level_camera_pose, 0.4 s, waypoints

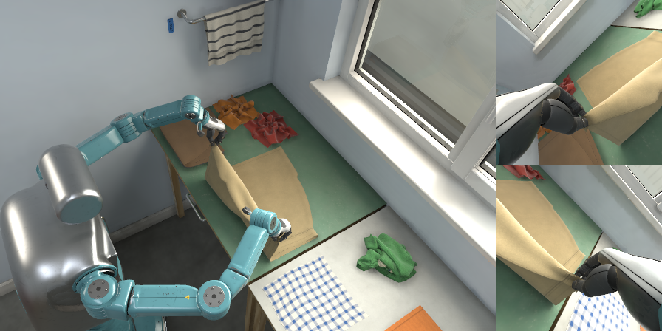R 137 1282 693, -13 99 -8, 84 15 51, 1, tips 16 50 122, 22 67 124, 4 66 124. L -98 1185 1061, -13 99 -8, -84 -16 -51, 0, tips 16 -44 124, 21 -58 124, 5 -57 124. Base. Camera 2218, 3 78 62, 100 -3 0
R534821423487599492584515551001t500500500i500500500m500500500 L475796515487599492416484449000t500500500i500500500m500500500 B500500500

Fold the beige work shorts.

R538820426487599492585515551000t503521489i499485496m500495498 L482795519488599492416485448000t503474487i499515494m500509496 B501500500
